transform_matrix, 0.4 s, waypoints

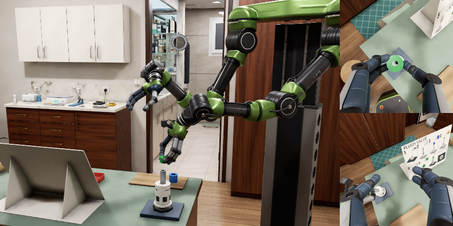R 646 -399 1196, 78 -2 -63, -3 -100 -1, 69, tips 0 -44 145, 12 42 146, -12 42 146. L 664 -247 1019, 49 -16 -86, -38 -92 -4, 24, tips 0 20 144, 12 -21 146, -12 -21 147. Base. Camera 1543 442 1399, -78 -59 -18, -60 80 1
right matrix: 0.629 -0.033 0.777 0.646 -0.027 -0.999 -0.020 -0.399 0.777 -0.009 -0.629 1.196; gripper: 0.069; thumb: 0.000 -0.044 0.145; index: 0.012 0.042 0.146; middle: -0.012 0.042 0.146
left matrix: 0.786 -0.380 0.487 0.664 -0.348 -0.924 -0.160 -0.247 0.511 -0.044 -0.859 1.019; gripper: 0.024; thumb: 0.000 0.020 0.144; index: 0.012 -0.021 0.146; middle: -0.012 -0.021 0.147
base: 0.000 0.000 0.000

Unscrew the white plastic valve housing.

right matrix: 0.738 -0.419 0.528 0.653 -0.383 -0.905 -0.183 -0.350 0.555 -0.068 -0.829 1.135; gripper: 0.070; index: 0.012 0.043 0.146; middle: -0.012 0.043 0.146
left matrix: 0.628 -0.424 0.653 0.615 -0.305 -0.906 -0.295 -0.109 0.716 -0.014 -0.698 1.063; gripper: 0.009; thumb: 0.000 -0.005 0.133; index: 0.012 0.003 0.137; middle: -0.012 0.003 0.137
